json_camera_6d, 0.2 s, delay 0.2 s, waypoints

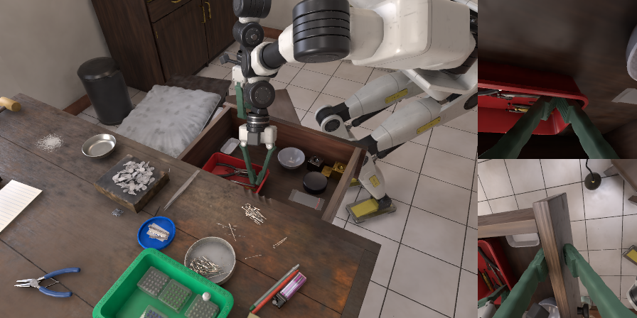R 20 -152 1080, -3 83 55, 51 -47 72, 18. L 52 62 966, -1 96 28, 93 11 -34, 0. Camera 762, -5 -69 -72
{"right": {"position": [0.020, -0.152, 1.080], "rotation": [-0.859, -0.302, 0.413, 0.511, -0.465, 0.723], "gripper": 0.018}, "left": {"position": [0.052, 0.062, 0.966], "rotation": [0.359, -0.263, 0.895, 0.933, 0.109, -0.342], "gripper": 0.000}}

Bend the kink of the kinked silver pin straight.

{"right": {"position": [0.020, -0.152, 1.080], "rotation": [-0.860, -0.304, 0.411, 0.510, -0.457, 0.729], "gripper": 0.008}, "left": {"position": [0.052, 0.064, 0.965], "rotation": [0.363, -0.265, 0.893, 0.932, 0.106, -0.348], "gripper": 0.000}}
